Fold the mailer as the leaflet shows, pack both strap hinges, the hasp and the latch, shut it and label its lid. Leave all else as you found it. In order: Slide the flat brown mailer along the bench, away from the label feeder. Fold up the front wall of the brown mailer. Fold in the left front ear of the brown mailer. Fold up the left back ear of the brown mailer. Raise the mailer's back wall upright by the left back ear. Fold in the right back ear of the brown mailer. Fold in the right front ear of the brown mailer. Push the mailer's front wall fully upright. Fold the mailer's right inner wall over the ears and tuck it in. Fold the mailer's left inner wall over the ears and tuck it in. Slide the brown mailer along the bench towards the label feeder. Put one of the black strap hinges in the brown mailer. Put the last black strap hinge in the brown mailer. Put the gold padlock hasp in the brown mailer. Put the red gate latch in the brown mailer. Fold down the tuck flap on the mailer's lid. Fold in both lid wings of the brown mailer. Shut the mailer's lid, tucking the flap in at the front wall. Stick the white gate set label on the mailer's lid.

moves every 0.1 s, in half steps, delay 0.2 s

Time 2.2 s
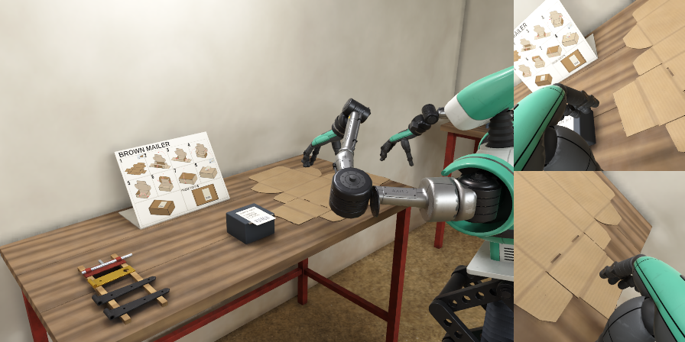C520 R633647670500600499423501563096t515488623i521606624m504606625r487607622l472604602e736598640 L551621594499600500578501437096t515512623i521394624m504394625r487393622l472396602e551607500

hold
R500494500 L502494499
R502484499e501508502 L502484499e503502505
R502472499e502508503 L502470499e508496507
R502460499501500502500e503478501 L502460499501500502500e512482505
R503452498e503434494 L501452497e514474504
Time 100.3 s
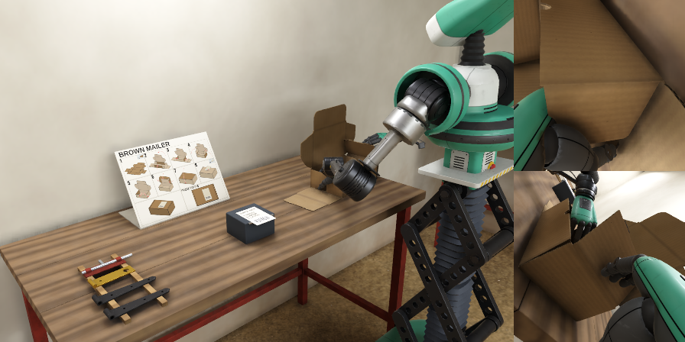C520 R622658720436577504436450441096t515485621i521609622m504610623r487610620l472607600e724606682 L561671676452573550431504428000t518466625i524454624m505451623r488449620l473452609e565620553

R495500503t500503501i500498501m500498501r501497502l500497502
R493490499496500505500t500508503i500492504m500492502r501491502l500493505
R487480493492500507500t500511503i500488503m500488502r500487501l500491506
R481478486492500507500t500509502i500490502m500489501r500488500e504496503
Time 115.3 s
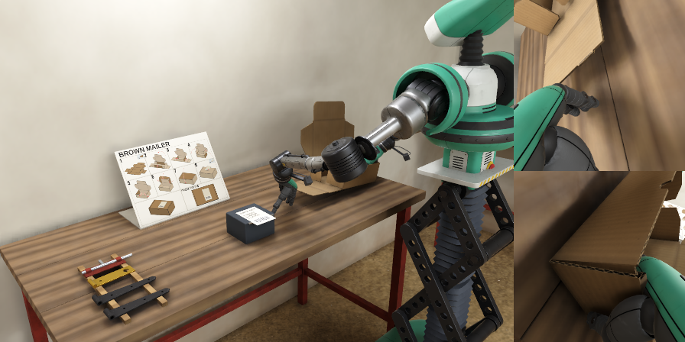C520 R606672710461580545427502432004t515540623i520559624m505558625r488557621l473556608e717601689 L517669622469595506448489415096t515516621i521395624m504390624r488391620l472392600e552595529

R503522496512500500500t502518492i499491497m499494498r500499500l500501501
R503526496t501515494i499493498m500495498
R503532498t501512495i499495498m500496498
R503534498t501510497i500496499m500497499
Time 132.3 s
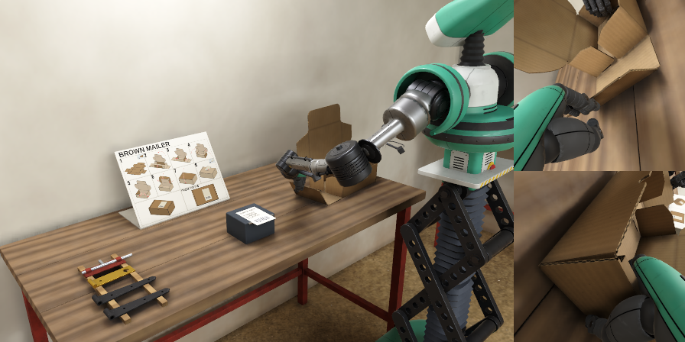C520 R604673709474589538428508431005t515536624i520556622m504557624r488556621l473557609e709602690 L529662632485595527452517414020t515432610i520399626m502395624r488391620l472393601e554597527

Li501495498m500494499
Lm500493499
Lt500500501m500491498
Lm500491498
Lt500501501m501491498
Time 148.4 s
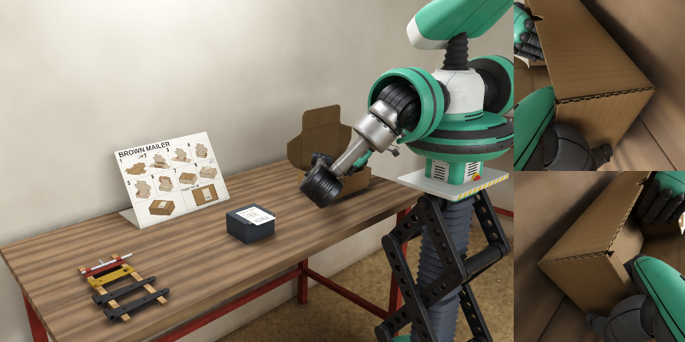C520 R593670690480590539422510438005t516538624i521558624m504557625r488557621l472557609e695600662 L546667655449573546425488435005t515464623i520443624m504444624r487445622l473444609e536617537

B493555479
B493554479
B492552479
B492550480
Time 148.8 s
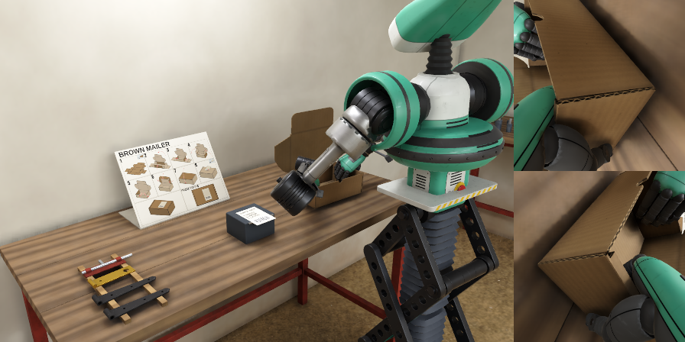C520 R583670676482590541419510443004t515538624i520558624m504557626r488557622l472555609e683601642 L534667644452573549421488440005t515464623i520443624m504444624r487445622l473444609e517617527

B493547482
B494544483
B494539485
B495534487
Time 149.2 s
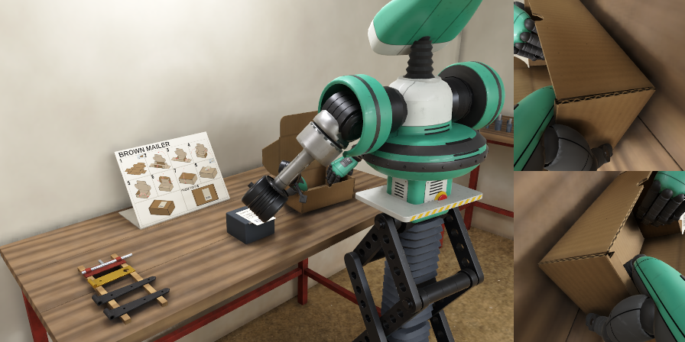C520 R573670664485590542415510448004t515538624i520558624m504557626r488557622l472555609e672601624 L523667635455573552417488445005t515464623i520443624m504444624r487445622l473444609e498617519

B496529489
B497524491
B497517493
B498510496
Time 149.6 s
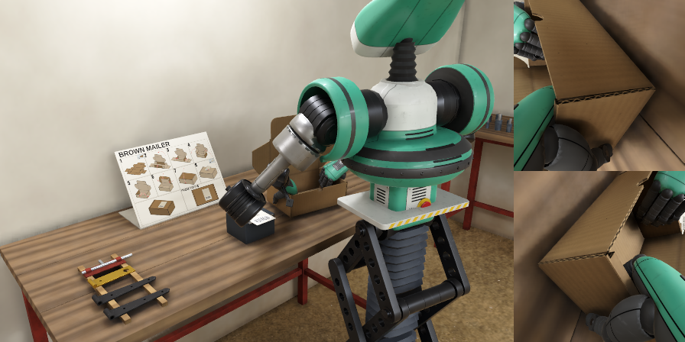C520 R566670656487590542413510451004t515538624i520558624m504557626r488557622l472555609e662601612 L514667630457573553415488448005t515464623i520443624m504444624r487445622l473444609e485617514

hold
hold
hold
hold
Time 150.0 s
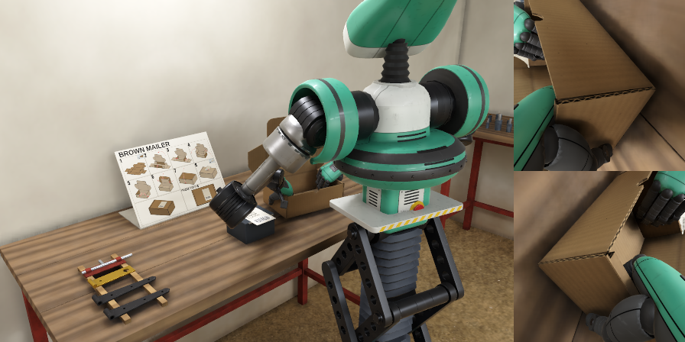C520 R563670653488590542413510452004t515538624i520558624m504557626r488557622l472555609e659601608 L511667628458573554415488449005t515464623i520443624m504444624r487445622l473444609e481617513

hold
Rt500516493i500490496m501493496
hold
hold
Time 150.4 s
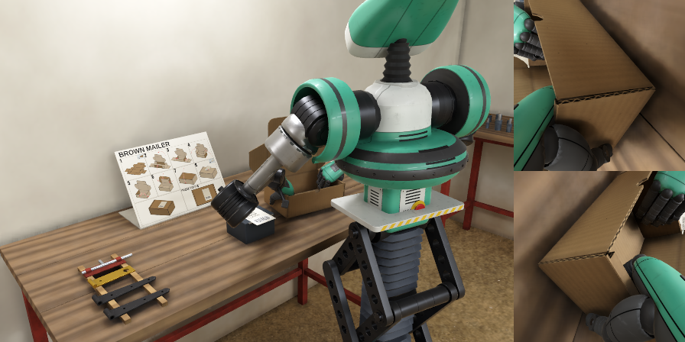C520 R564670654487590542413510452004t515538624i520558624m504557626r488557622l472555609e659601608 L511667628458573554415488449005t515464623i520443624m504444624r487445622l473444609e481618513

hold
hold
R499508498 L499508498
R501518497 L501518497
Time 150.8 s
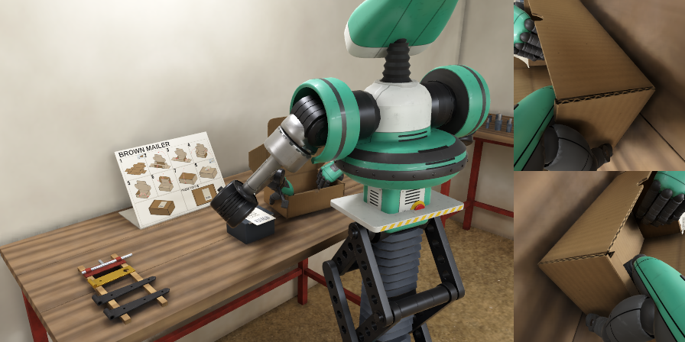C520 R564670653487590542413510452004t515538624i520557624m504557625r488556621l472555609e659601608 L511667628458573554415488449005t515464623i520443624m504444624r487445622l473444609e481618513

R503522496 L503522496
R502520499t499511496i500494498m500496498r500501501 L501520497
R503518498t500514495i500494498m500495498
R503514498t500516494i500493498r500498499 L501512497t500487495r501503499
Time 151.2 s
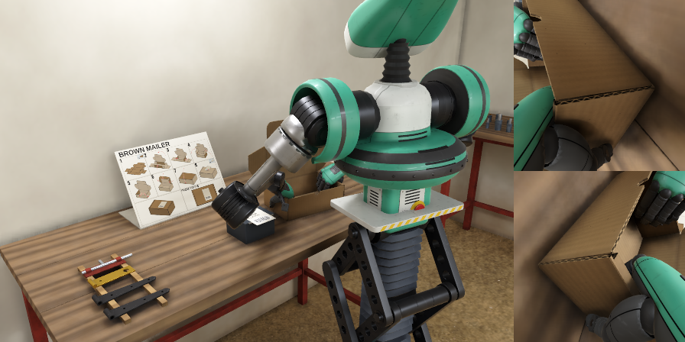C520 R563673653487590542413510453004t515537624i520556624m504556625r488556621l472555609e659602607 L512670628458573554415488449005t515464623i520443624m505444624r487445622l473444609e482618513

Rt501518494r500496498
Rm500495498
Rr500499500 Lt500487496
Rt501519493 Lt499493499i500498501m500505496r500503498
Lt499508502i499482504m501514484r501510491l501504497
Lt500527503i500462503m501514469r503519472l506515485
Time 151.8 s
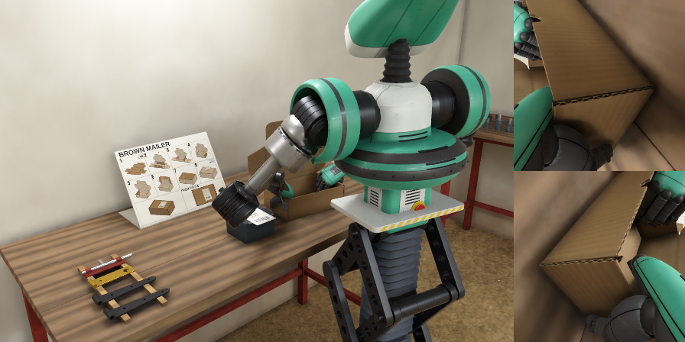C520 R563673653487589543412510453004t514537624i520556623m504556625r488556621l472555609e659602607 L512670628459574553415489449005t515464623i520444624m505444624r488445621l473444609e481618514

Lt498541500i495461500m502512457r502515458l507519467
Lt499534499i495470496m503508465r502511456l505510462
Rt502518493i501492497m501493497r500497499 Lt502520497m501505479r501507467l502504464
Lt502511497m500503491r501504478l500503474
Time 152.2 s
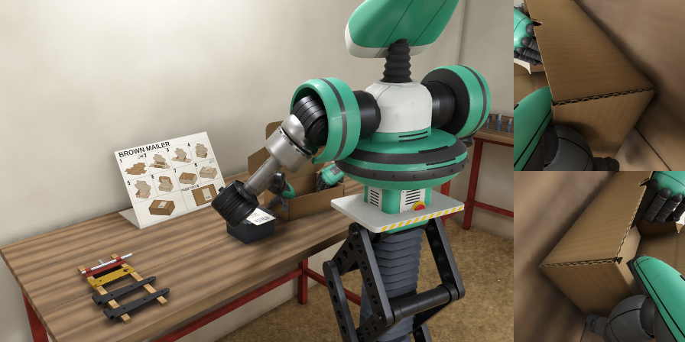C520 R563673653486589543412509453004t514537624i520556624m504557625r488557622l472555609e659602607 L514671627461574555413490452044t514490627i519410628m505452600r489454603l477456596e481618513

Lt503508498i500497499m500502493r501502486l499502483
Lt500506498m500502492r501502489l499500496
Lt500503499m500502492r501501492l500501499
Lm500503494r500502493l501501500
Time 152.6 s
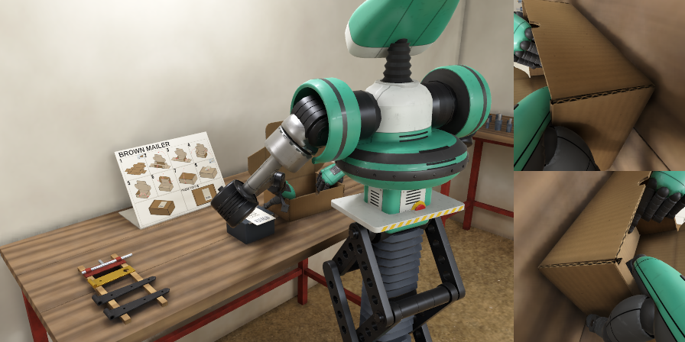C520 R563673653486589543413509452004t514537624i520556623m505557625r487557622l472556609e658602607 L513671627460574555413489452074t516514623i515396624m506453580r489456570l479460560e481618513

R499502503500500500500 Lt500499501m500503494r501504495l501500501
Lt500498501m501505496r501505495l501500501
Lt500497501r501505496
Lt499497501m501505498r501506497
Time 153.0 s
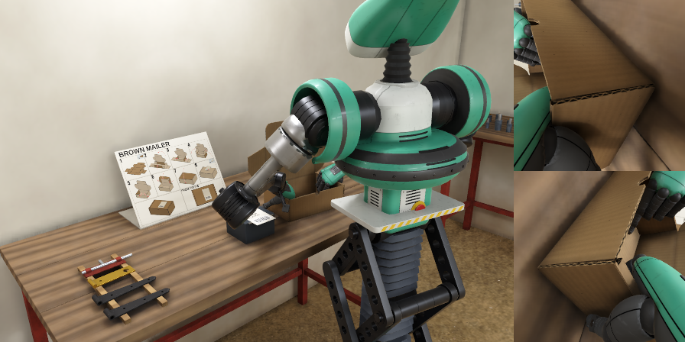C520 R563673653486589543413509452004t514537624i521556624m505557625r487557622l472556609e659602607 L513671627459574554414488451077t516517621i515395624m506453572r490456563l479461559e482618513

R498500501500500500500 Lt499496501
Lt499496502m500505499r501506498
Lt500495502
Rt502517494i499491497 Lm500505500r500506499
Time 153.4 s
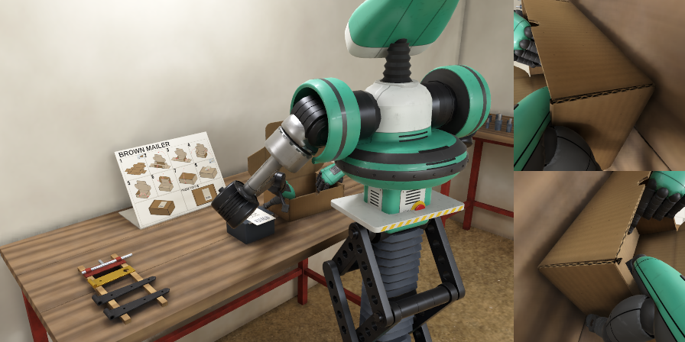C520 R563673653485589543413509452004t515537624i521556624m505557625r487557622l472556609e658602607 L513671627460574555413489452075t515515622i515395624m506455571r490457563l479461560e481618513

Lr500507499
Rt501509497i500495498m500496498r500498499 L489488501t500499500i500505501m500503502r500504502
Rt500501500i501500500m500499500r501500500 L489446504i500511502m500502503r500503503
Rt500499500i501501500m500501500r500501500l500501500 L490410506i500511501
Rt500497500i500500499m500500499r500501500l500502500 L491400500i500513495
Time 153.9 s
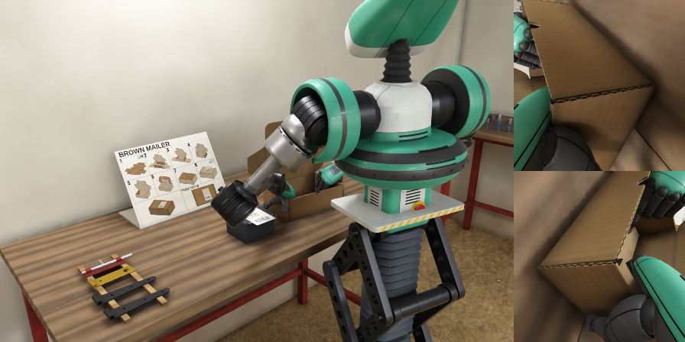C520 R562673653485589543413508452005t514537624i520557624m505557625r487557622l472556609e658602607 L513670627460574555413488452071t515512623i515396624m506455572r490457563l479461560e481617513

Rt500497500i500498499m500499498r500500499l500503500 L491410496498492492500i500511490
Rt500496500i500500499m500501499r500502499l500503500 L494436490492492482500i500512484m500501499
R502494499498500497500t500491500i500510501m500509500r500509499l501508500 L491460489486490476500t500495501i500508490
R505482497t500486500i500519501m500514500r500513500l500512500 L489474488483490470500t500480503i500505502m500500498r500500499l500500499
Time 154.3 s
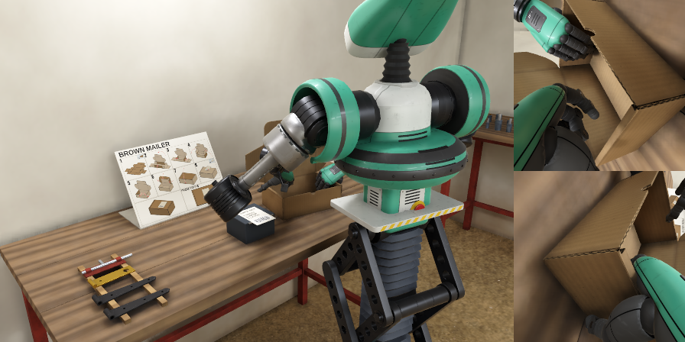C520 R563673653485589543413508452009t515535624i521560624m505559625r487559622l472558609e659602607 L511651627459574553414489449061t515512623i515415621m506457575r490460566l479461560e476613514

R506460499501500497500t500482500i500523501m500516500r500516500l499516500 L488480486484490468500t500493502i500499500m501500500r500499500l500501500
R503434498t500481500i500519500m500517500r500518500l498522500 L489482484483488466500t500493500i501501495m500500501l500500501
R502416499t500481500i500516500m500517500r500518500l500519499 L482484480483486470500t501496497i501500493l500500501
R500408500t501482500i500513500m500518500r500518500l501516497 L471486473485482474500t500492494i500502497
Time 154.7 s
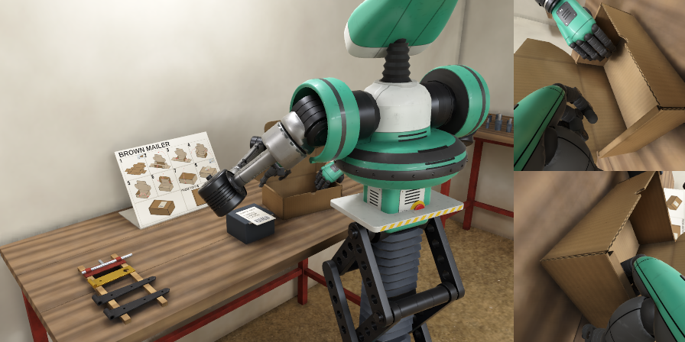C520 R564669653487590542413510452039t514521624i521578625m505573625r487573622l472571610e660600608 L510645624473587542417501444045t515499625i515422614m506457573r490460566l479461559e473610513

R502414499497502502500t501487500i500510500m500513500r500514500l501510497 L458492462488478479500t500491488
R504424500493506504500l500507497 L443496452491472484500t500488484
R512446500488510507500t500497500i500501500l500505498 L435500445493466488500t501485492i501506498m500500499r500500499l501500499
R521472500482514512500 L430500440495464491500t501483501i502515495m500500497r500500497l501500497
